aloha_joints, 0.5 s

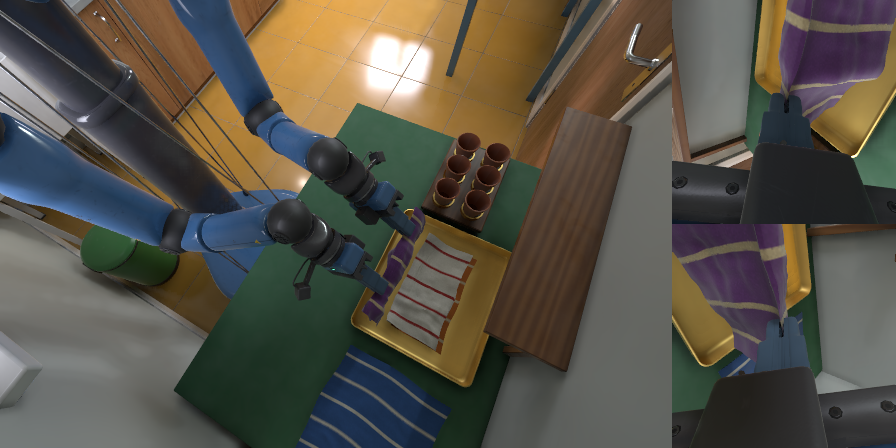R joints -20 13 110 -16 -75 -73, 629 -74 176, 77 0 -64, 64 1 77, 2. L joints -23 13 109 -18 -76 -70, 627 60 177, 76 1 -64, -64 -1 -76, 2. Torso joints 641. Base. Camera 656 -197 796, -25 30 -92, 87 48 -8
[-0.397, 0.235, 1.906, -0.317, -1.325, -1.219, 0.02, -0.355, 0.220, 1.920, -0.275, -1.307, -1.275, 0.02, 0.641, 0.000, 0.000, 0.000]

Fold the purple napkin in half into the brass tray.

[-0.310, 0.301, 1.684, -0.328, -0.992, -1.219, 0.03, -0.358, 0.326, 1.641, -0.367, -0.983, -1.184, 0.03, 0.641, 0.000, 0.000, 0.000]
